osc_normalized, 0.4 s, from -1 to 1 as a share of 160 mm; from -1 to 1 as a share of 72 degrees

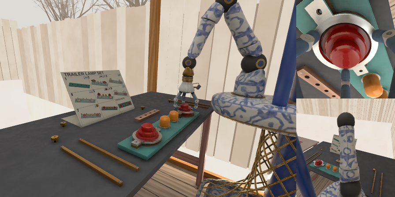R 355 144 64, 1 1 -100, -49 87 0, 93, tips 0 -54 146, 48 27 146, -48 28 146. Base. Camera 55 1001 319, 53 -82 -23, -83 -55 3

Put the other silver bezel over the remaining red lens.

[0.000, -0.001, -0.066, 0.000, 0.000, 0.000, -0.11, 0.000, 0.000, 0.000, 0.000, 0.000, 0.000, 0.000, 0.000, 0.000, 0.000, 0.000, 0.000]
